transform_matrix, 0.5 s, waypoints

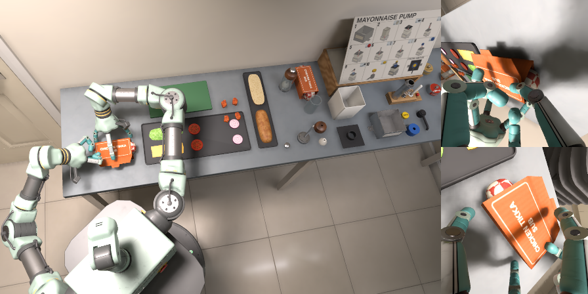R 426 -272 45, -38 29 -88, 17 96 24, 142, tips 0 -81 147, 70 41 147, -69 40 147. L 428 -197 67, -16 -60 -78, 20 76 -62, 10, tips 0 -2 146, 16 -10 108, -17 -9 108. Base. Camera -150 -101 1374, 17 -32 -93, -75 -65 9
right matrix: -0.908 0.166 -0.384 0.426 0.054 0.957 0.287 -0.272 0.415 0.240 -0.878 0.045; gripper: 0.142; thumb: 0.000 -0.081 0.147; index: 0.070 0.041 0.147; middle: -0.069 0.040 0.147
left matrix: -0.966 0.205 -0.160 0.428 0.260 0.757 -0.599 -0.197 -0.001 -0.620 -0.785 0.067; gripper: 0.010; thumb: 0.000 -0.002 0.146; index: 0.016 -0.010 0.108; middle: -0.017 -0.009 0.108
base: 0.000 0.000 0.000

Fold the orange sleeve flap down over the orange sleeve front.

right matrix: -0.942 0.146 -0.302 0.421 0.079 0.971 0.225 -0.268 0.326 0.188 -0.926 0.047; thumb: 0.000 -0.080 0.147
left matrix: -0.966 0.203 -0.162 0.429 0.260 0.760 -0.596 -0.197 0.003 -0.618 -0.787 0.064; gripper: 0.015; thumb: 0.000 0.009 0.151; middle: -0.016 -0.009 0.109
